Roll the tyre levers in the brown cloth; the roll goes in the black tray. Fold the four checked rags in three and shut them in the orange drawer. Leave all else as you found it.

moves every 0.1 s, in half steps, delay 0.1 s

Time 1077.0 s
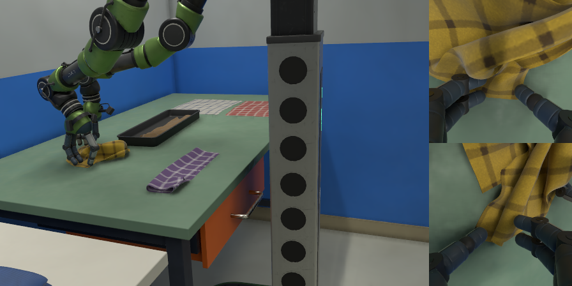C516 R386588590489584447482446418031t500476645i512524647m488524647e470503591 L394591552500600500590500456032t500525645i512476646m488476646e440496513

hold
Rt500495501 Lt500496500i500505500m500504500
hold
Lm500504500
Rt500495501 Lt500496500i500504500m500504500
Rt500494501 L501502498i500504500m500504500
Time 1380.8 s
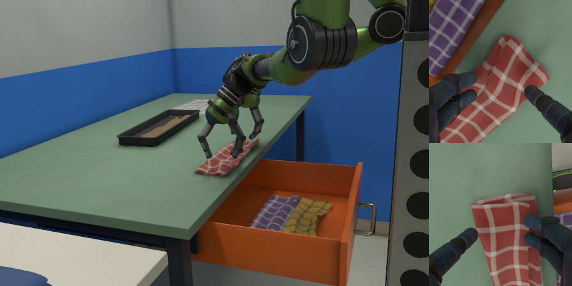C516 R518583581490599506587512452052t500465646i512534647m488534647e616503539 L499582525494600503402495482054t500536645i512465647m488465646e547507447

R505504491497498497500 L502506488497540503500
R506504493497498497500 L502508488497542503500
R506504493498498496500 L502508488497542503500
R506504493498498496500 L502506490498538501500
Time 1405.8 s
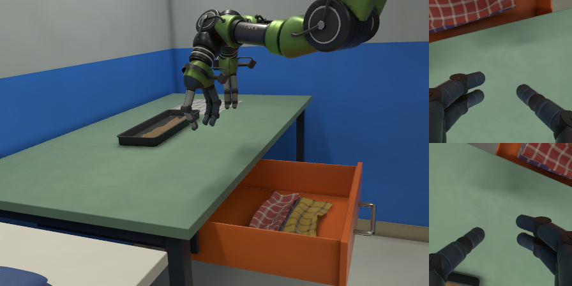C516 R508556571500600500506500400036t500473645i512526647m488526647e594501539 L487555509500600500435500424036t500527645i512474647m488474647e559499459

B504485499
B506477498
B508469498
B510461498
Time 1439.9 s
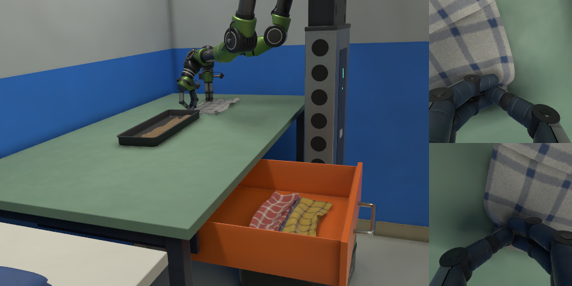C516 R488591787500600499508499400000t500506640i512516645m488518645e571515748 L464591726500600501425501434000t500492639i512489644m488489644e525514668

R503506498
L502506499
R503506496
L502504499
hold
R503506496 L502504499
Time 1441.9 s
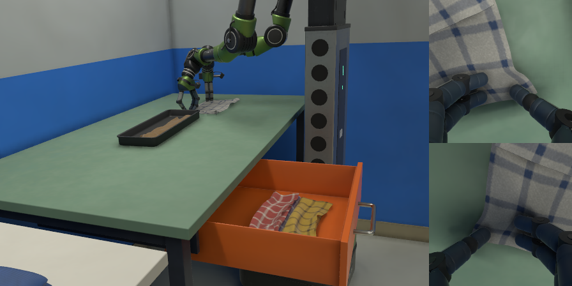C516 R489591786500600500507500400030t500477644i512525646m488525646e571515748 L465591726500600500425500434028t500521644i512476646m488476645e525514669

Rm500507502 L500504496t500514501i500492501
R503504501498504501500t500491501 L500504496502498499500t500506501i500496501m500495501
R504504503t500495501i500503501m500504501 Lt500495500i500503500m500504500
Rt500507499i500495499m500496499 L500502496t500486497i500510498m500510498
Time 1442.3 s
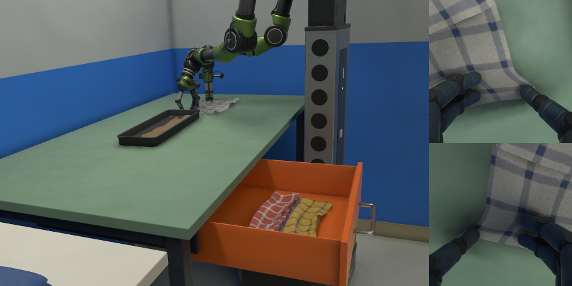C516 R489591787499600499506499400044t500467645i512530646m488527646e571515748 L464591726501600501426501433044t500531645i512470647m488470646e525514668

Rt500516497i500488498m500490498 L501502497502498499500t500480494i500515496m500516496
R503504501497502499500t500522494i500483496m500484496 L501502497i500513497
R503502501497504499500t500516496i500487497 L501500497t500494499i500507499m500507499
R504500503t500506499i500493499m500493499 L500498496502498499500t500515505i500490503m500490503
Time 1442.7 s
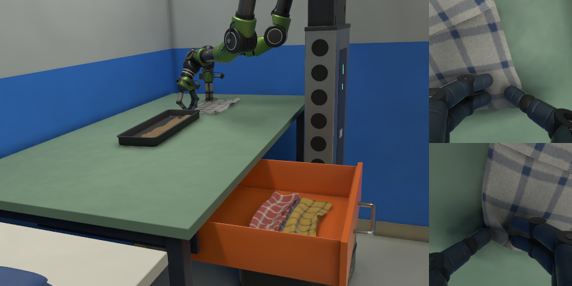C516 R489592787499600498505498400014t500485641i512517644m488516644e571515748 L464591726501600502426502432010t500512640i512484643m488484643e525514668

Rt500499502i500499501m500499501 Lt500517506
R503498501500502500500t500496503i500501502m500501502
Rt500496503i500502502m500502502 L503500496500498500500t500508502i500494501
Rt500497502 Lt500506501i500498500
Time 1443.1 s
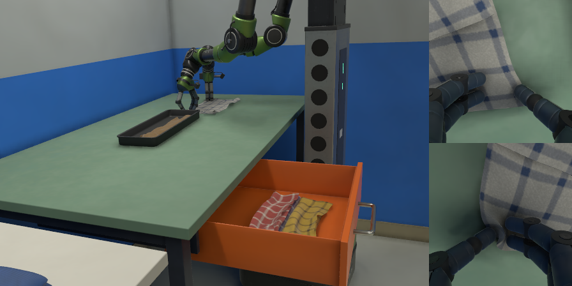C516 R489592787499600497503497400011t500486643i512514645m488514645e571515748 L464591726501600503427503432033t500525645i512474646m488474646e525514667

Ri500501501 Lt500506501i500499500
Rt500498501i500501501m500501501 Lt500506501
Rt500498501i500501501
Rt500498501 Lt500506501
hold
Rt500498501i500502501m500501501
R502500499t500494501i500506501m500505501
R503498498t500490501i500510501m500510501
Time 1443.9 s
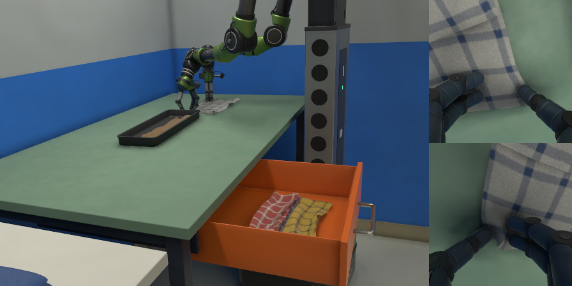C516 R489591787499600497503497400019t500481645i512517647m488517646e571515748 L464591726501600503427503431038t500528645i512473646m488473646e525514667

R503496498500502500500t500490500i500510500m500510500
R505494497t500492500i500508500m500509500 Lt500504501
R503494498500504500500t500495500i500504500m500506500 Lt500503501
R504496495t500499500m500502500 Lt500502501
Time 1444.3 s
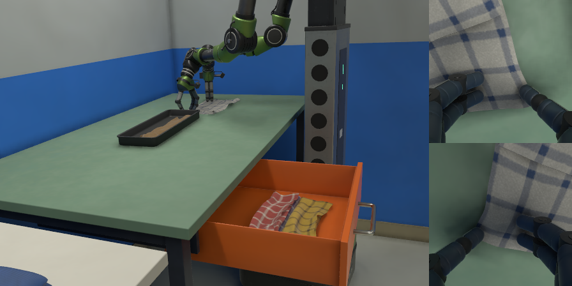C516 R489591787499600497502497400040t500471645i512527647m488528647e571515748 L464591726501600503427503431040t500531646i512473646m488473646e525514667

R504498495500504500500 Lt500501501
R504498495m500499500
R503498496500504500500 Lt500500501
hold
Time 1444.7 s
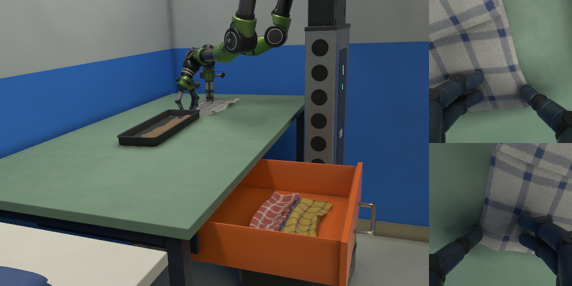C516 R490590787499600497500497400040t500471645i512528647m488528647e572515748 L464591726501600503427502431040t500530646i512473646m488473646e525514667

R502498499
R502498499 Lt500499500
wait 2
Rt500501500i500499500 L503500496t500499500
L501496497
R498498496 L496494500500502500500
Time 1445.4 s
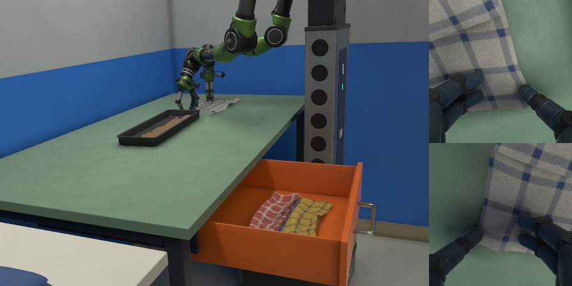C516 R490590787499600497499497400039t500471645i512527647m488528647e572515748 L464591725501600503427502431039t500529646i512473646m488473646e525514667

R496498493 L489494501t500499499
R495500491503502501500 L486494503
L488498502500502500500
R499500494 L492498502
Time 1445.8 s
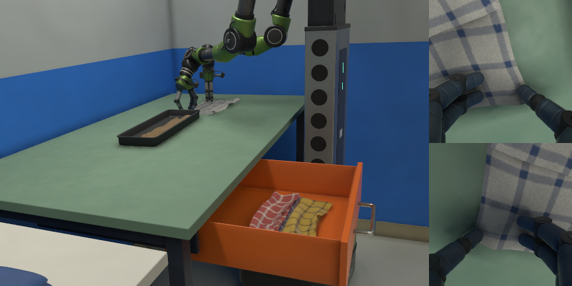C516 R489590786499600498499498400038t500472645i512527647m488528647e571515748 L462590726501600502427502432037t500528645i512473646m488473646e524514668

hold
hold
hold
R502502499 L500502500
R502506499 L500506500
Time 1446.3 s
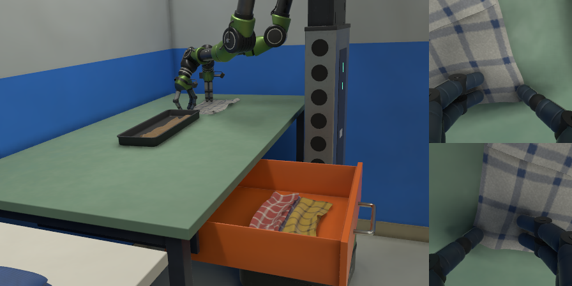C516 R489590785499600498498498400038t500472645i512527647m488528647e571515748 L462590726501600502426502432037t500528645i512473646m488473646e524514669

R502508499 L502508499
R502508499 L502508499
R502508499
Rm500499500
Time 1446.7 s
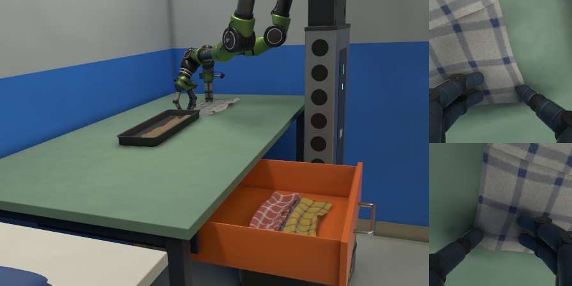C516 R489591786499600499498499400038t500472645i512527647m488528647e571515748 L461591726501600502426502432037t500528645i512473646m488473646e523513669

Lt500501501
Rt500499501
Ri500501500
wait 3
Rt500498501
R503506498m500499500 L502506499
Lt500502501
hold
hold
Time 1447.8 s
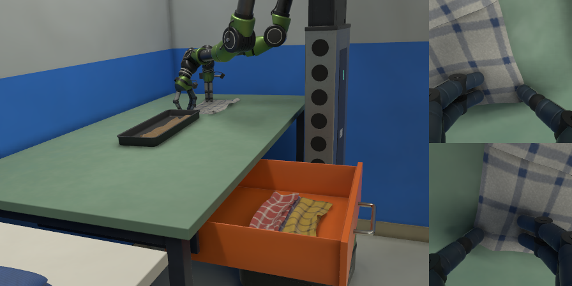C516 R489591786499600499498499400037t500473645i512527647m488527647e571515748 L461591726500600502426502432037t500528645i512473646m488473646e523513669

R503506496t500504501i500495500m500495500 Lt500496500i500505500m500504500
Rt500504500 L504506500t500495500
R502508495497500499500t500505500i500495500m500495500 Li500505500m500504500
R502508492t500505500i500495500m500495500 L507506501t500495500i500505500m500504500
R504506491t500505500i500495500m500495500 L507506501t500496500i500505500m500504500
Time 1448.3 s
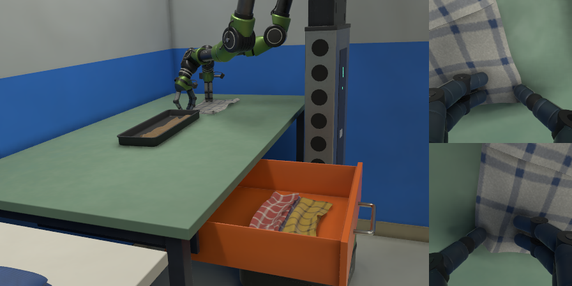C516 R489591786499600499498499400029t500476645i512522647m488522647e571515748 L461591727500600502426502432029t500524645i512478646m488477646e523513669

R504506491t500504500i500495500m500495500 L509506500t500496500i500505500m500504500
Rt500504500i500495500m500495500 L507506501t500496500i500505500m500504500
R503506494t500504501i500495500m500495500 L508504502i500505500m500504500
R503508494t500504501i500495500m500495500 L508506502t500497501i500505500m500504500
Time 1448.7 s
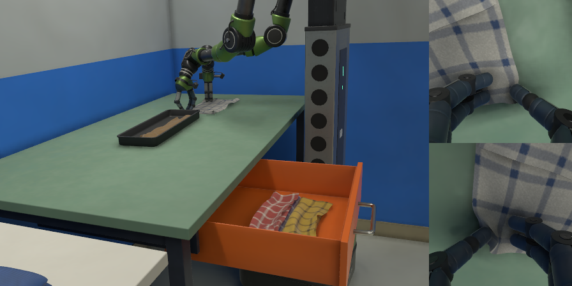C516 R489591784499600498498498400018t500482645i512517647m488517647e571515748 L462591727500600502426502432019t500519645i512483647m488482646e523513669

R505508493t500504501i500495500m500494500 Lt500497501i500505500m500504500
R505508493t500505500i500495500m500494500 L507506501t500496501i500505500m500505500
R505508493t500505500i500495500m500494500 L507506501t500496500i500505500m500505500
R505508493t500505500i500495500m500493499 L508506502t500495500i500505500m500506500
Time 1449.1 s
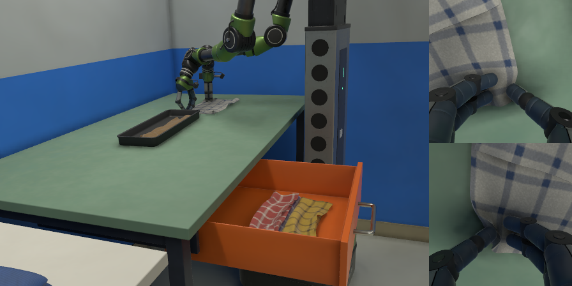C516 R489591784499600498498498400007t500488645i512511647m488513647e571515747 L463591728500600502426502432011t500515645i512489647m488485647e523513670

Rt500505500i500494500m500498499 L507506501t500495500i500506500m500506500
R505508493t500501500i500494500 L507506501t500495500i500506499m500506499
Rt500499500i500494500 L507506501t500495500i500506499m500507499
R505508493t500502499i500498499 Lt500495500i500506499m500506499
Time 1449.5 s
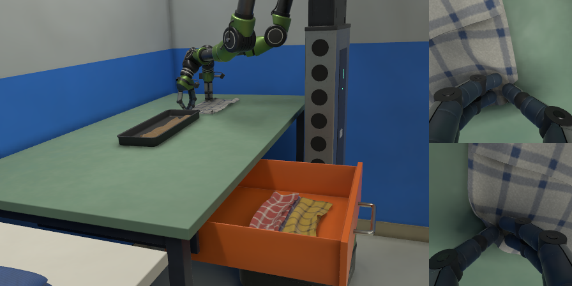C516 R489591783499600498498498400002t500490646i512506647m488511647e571515747 L463591728501600503426502432001t500510645i512494647m488489647e523513670

R504508495t500510496i500494496m500493497 Lt500495500i500505500m500506500
Rt500517492i500489494m500488495 Lt500501500m500506500
Rt500520489i500485492m500484493 Lt500499499i500502499m500502499
Rt500518490 Lt500491496i500507496m500508496
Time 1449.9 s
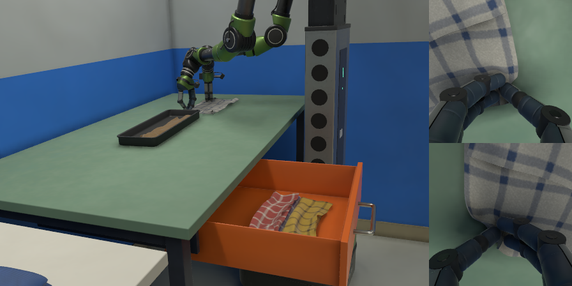C516 R489591782499600498498498400000t500493644i512504646m488510646e571515747 L464590729501600503426502432000t500509646i512497647m488492648e524513670

Ri500486493 Lt500483492i500512494m500513494
Lt500479489i500516492m500518492
hold
hold
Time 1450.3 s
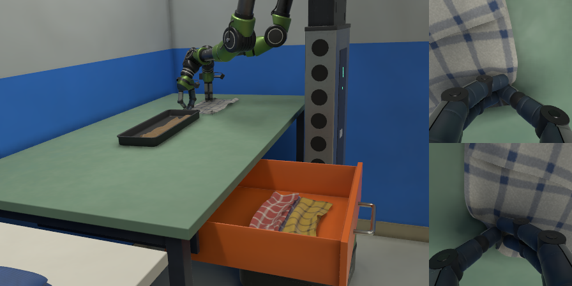C516 R489591782499600498498498400000t500493644i512504646m488509646e571515747 L464591729501600503426503432000t500505645i512501646m488492647e524513670

hold
R506500499500500500500 L504502495501500502500
R506496499499500503500 L506496494
R508488498497502506500 L508488493505500504500
R511480499496502509500t500517491 L508480493507500505500
R512476498 L508478493507500505500
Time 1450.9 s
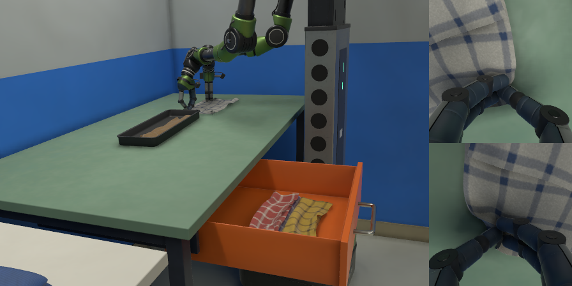C516 R489590782497600497498497400000t500494644i512504646m488507645e573516747 L464590728500600504426503433000t500505644i512501646m488492647e525514668

R510480497497500506500 L508482493506500503500
L505488497
R502494499499500503500
hold
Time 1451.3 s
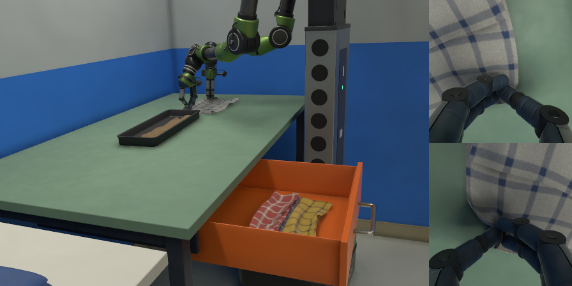C516 R490587782493600495498495400000t500494644i512504646m488507645e577516746 L465587728498600508426504433000t500504644i512501646m488492648e527515665

R502498499
hold
hold
hold
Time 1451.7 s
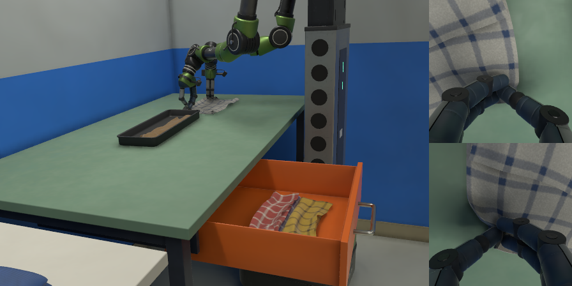C516 R490587782493600495498495400000t500494644i512504646m488507645e577516746 L465587728498600508426504433000t500504644i512501646m488492648e527515665

hold
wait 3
L501500497500504500500t500488493i500507495m500512493
L497500495498506501500t500505499i500491500m500497498
L496500493497510499500t500519501i500476501m500483499
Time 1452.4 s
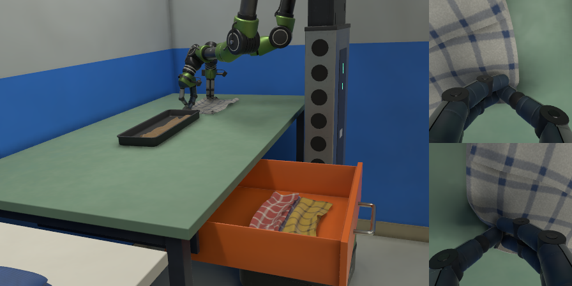C516 R490587782493600495498495400000t500494644i512504646m488507645e577516746 L465587728498600508426504433000t500504644i512500646m488492648e527515665

L494500494497512499500t500520502m500480500
L494500494497514499500t500520502i500480501m500483501
L496502493496514500500t500511501
L495502491496516500500m500497500
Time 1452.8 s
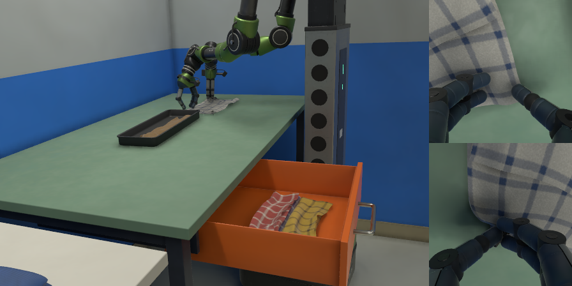C516 R490587782493600495498495400000t500494643i512504646m488507645e577516746 L464587727499600506422503438030t500524645i512478647m488475647e527515664

L495502491496514497500
L495500491496514497500
L494500494496514497500
L494500494497514499500
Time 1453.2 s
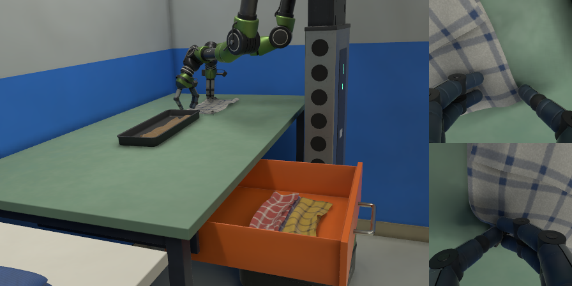C516 R490587782493600495498495400000t500494643i512504646m488507645e577516746 L463588726500600504417502444040t500529646i512472647m488472647e527515664

L497500495497512499500
L498500497
hold
hold
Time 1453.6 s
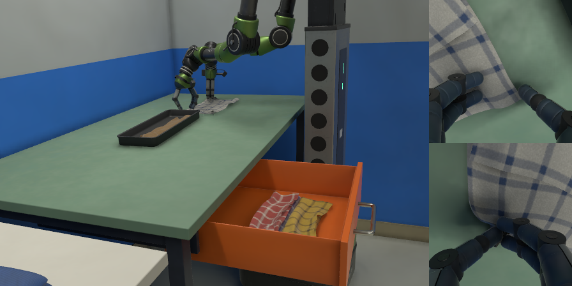C516 R490587782493600495498495400000t500494643i512504646m488507645e577516746 L462588725501600502413502450040t500529646i512472647m488472647e527515664

hold
L501500502
L501502506
L503504514499498498500
L504506520
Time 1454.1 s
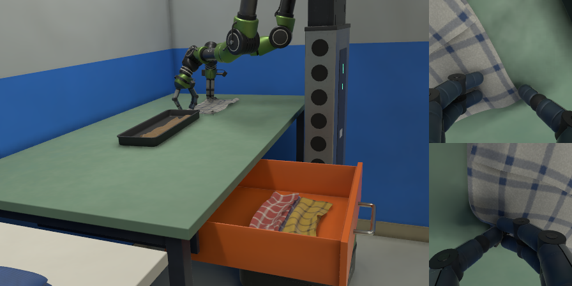C516 R490587782493600495498495400000t500494643i512504646m488507645e577516746 L462588726501600502413502450040t500529646i512472647m488472647e527515664

L504510523499496498500
L504514520
L503514514
L504514507
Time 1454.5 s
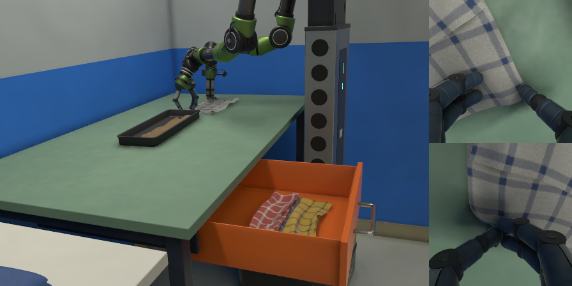C516 R490587782493600495498495400000t500494643i512504646m488507645e577516746 L463590729502600501414502449040t500529646i512472647m488472647e525514668

hold
hold
R500500500 L502506499499500498500t500499500
hold
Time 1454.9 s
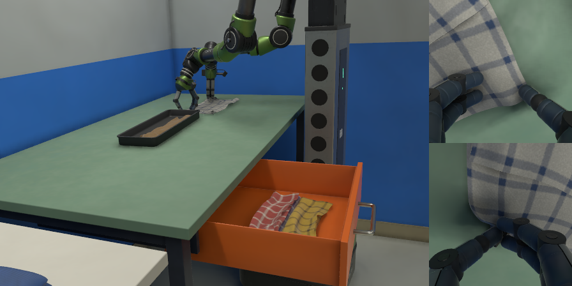C516 R491587782493600495498495400000t500494643i512504646m488507645e577516746 L463591730501600501414502449040t500530646i512472647m488472647e524513669

hold
L502506499
hold
Lm500499500
Li500499500
L502504499
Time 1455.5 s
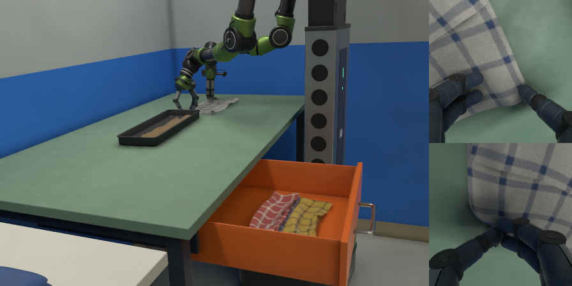C516 R490587782493600495498495400000t500494643i512504646m488507645e577516746 L463591730502600500414502448040t500529645i512472647m488472646e524513669

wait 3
L503504498t500495500i500505500m500504500
hold
L503504498503500496500i500505500m500504500
L505504497t500495500i500505500m500504500
L506504499504500495500i500505500m500504500
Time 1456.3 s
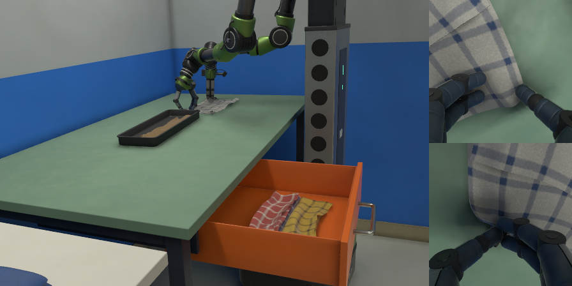C516 R490587782493600495498495400000t500494643i512504646m488507645e577516746 L463591730502600501414502449033t500526645i512476647m488475646e524513669

L506506499t500496500i500505500m500504500
L506506499502500495500t500496500i500505500m500504500
L506506499502500495500t500496500i500505500m500504500
L506504499502500495500i500505500m500504500
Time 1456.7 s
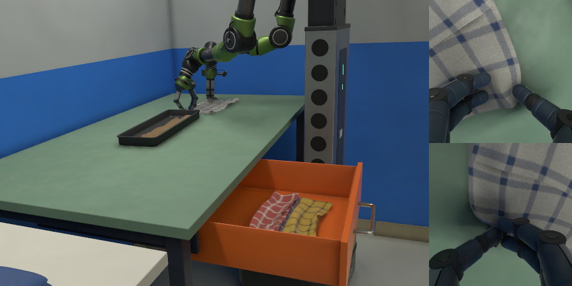C516 R490587782493600495498495400000t500494643i512504646m488507645e577516746 L463591730503600502414504448024t500522645i512481647m488480646e524513669

L506504499503500494500t500496501i500505500m500504501
Li500506500m500504501
L506506499t500496501i500506500m500505500
L506506499503500496500t500495500i500506499m500506499
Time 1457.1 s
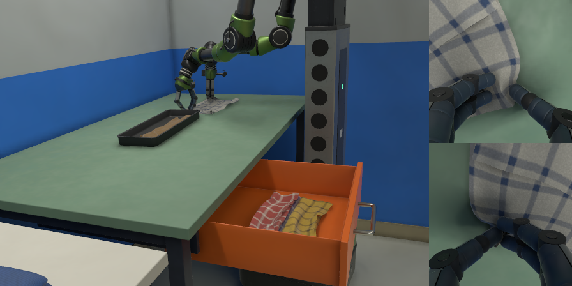C516 R490587782493600495498495400000t500494643i512504646m488507645e577516746 L463591731506600503415507448015t500518645i512487647m488484647e524513669

L506506499504500495500t500495500i500506499m500506499
Lt500495500i500506500m500506500
L505504497502500495500t500496500i500505500m500505500
L505506497502500495500t500496500i500505500m500505500
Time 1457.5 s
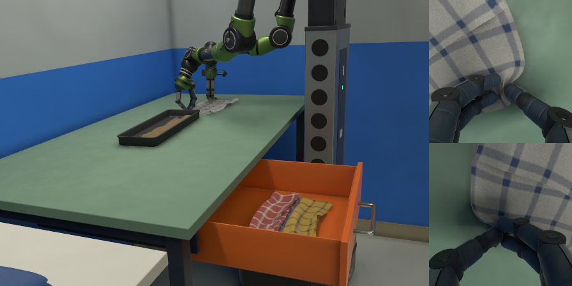C516 R490587782493600495498495400000t500494643i512504646m488507645e577516746 L464591731507600505415509449003t500512645i512492647m488491647e524513669

L505506497t500495500i500506500m500506500
L505506497503500496500t500499500i500502499m500506500
Li500503498m500504499
Lt500491496i500509496m500507496
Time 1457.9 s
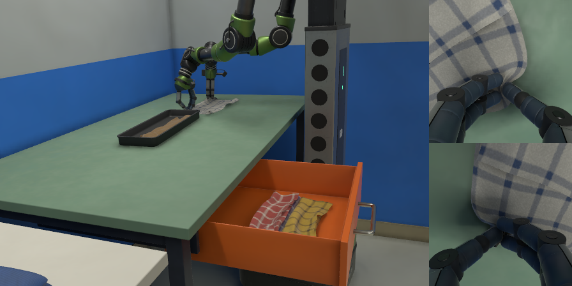C516 R490587782493600495498495400000t500494643i512504646m488507645e577516746 L464590731509599506415511449000t500511646i512494648m488495648e523513669

Lt500483492i500515493m500512493
Lt500478489i500519491m500516491
Lm500516492
hold
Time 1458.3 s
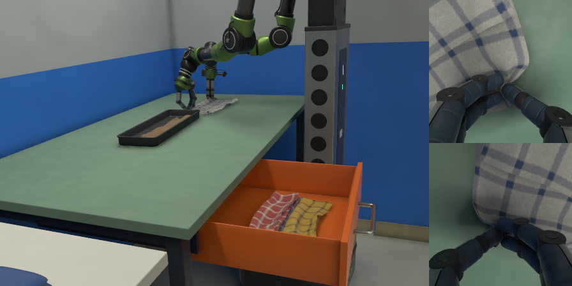C516 R490587782493600495498495400000t500494643i512504646m488507645e577516746 L464591731510599506415512449000t500510645i512496647m488496646e523513669

hold
L503502498501500502500
R502498499 L505500497502500503500
R503496498499502503500 L510492497504498511500
R504494495 L513482495507494517500
R508490493499504510500 L518472495511492524500
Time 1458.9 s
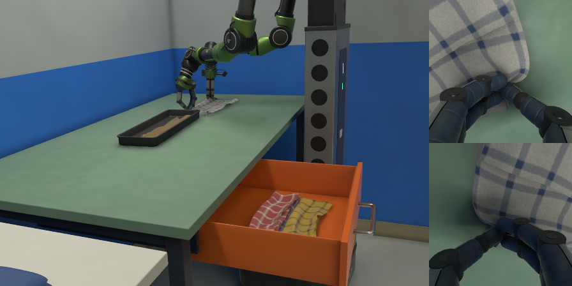C516 R491587782492600495498495400000t500494643i512504646m488507645e577516746 L465590731507600507415509448000t500509645i512501645m488496646e525514667

R511482491499506519500 L520464491517490527500i500511494
R519476489500506530500 L525464488522490531500
R527474487501504536500 L530466484525490529500t500481490
R537474484503504539500 L535472481526490531500
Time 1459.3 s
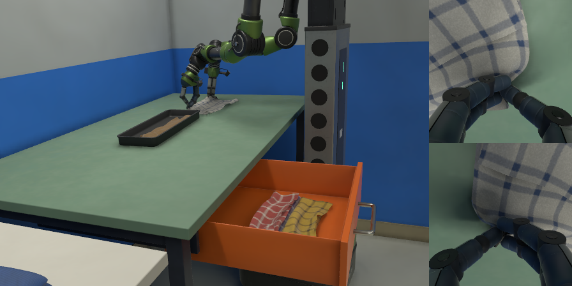C516 R493584780479598495495494400000t500494643i512505646m488507645e587518744 L468584730488598518417501444000t500508645i512503644m488495647e534517656

R542478481506502540500 L538478479526492531500
R546482479508502539500 L542484477523492533500
R546488477511502540500 L546490477521492534500
R548496476512504539500 L546496477519492535500
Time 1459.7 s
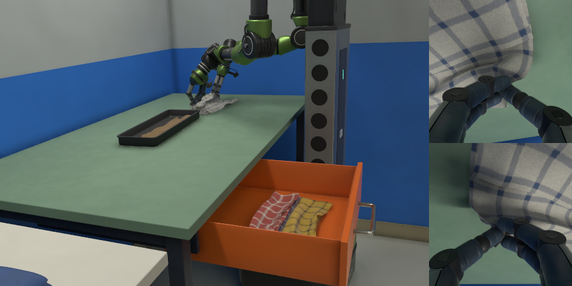C516 R498581778461592499495496400000t500494643i512505646m488507645e600518740 L473581727472592529420495440000t500508645i512503644m488495647e540518646

R550502475514504538500 L546502477519494535500
R551510476514504538500 L546510477519494535500
R546516477515502540500 L545516478519494535500
R543524479513502536500 L539522480517496531500
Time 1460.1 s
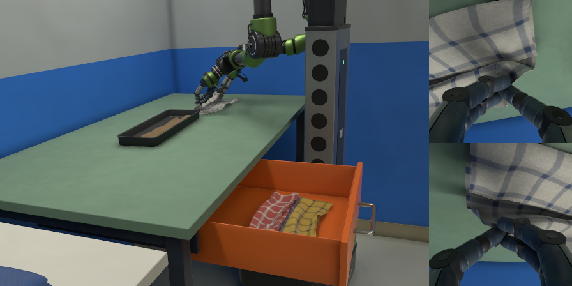C516 R506581774442581507493503400000t500494643i512505646m488507645e617515737 L481582723454581536425486436000t500508644i512503644m488495647e544517636

R537530480512500530500 L534528483513496527500
R528528485507500521500 L525526488509498520500
R519522489505500513500 L517522490508498514500
R511514494502502508500 L511514494504500507500
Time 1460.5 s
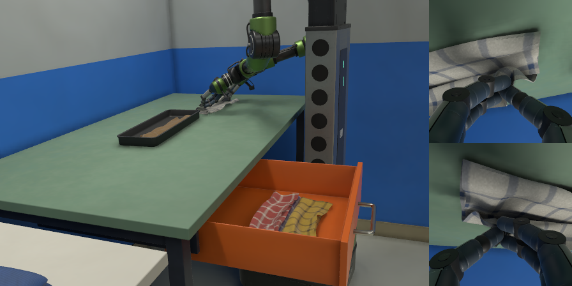C516 R511585772430570512492508401000t500495643i512505646m488507645e626512738 L486585721442570541429480433000t500508644i512503644m488495647e543517631

hold
hold
hold
hold
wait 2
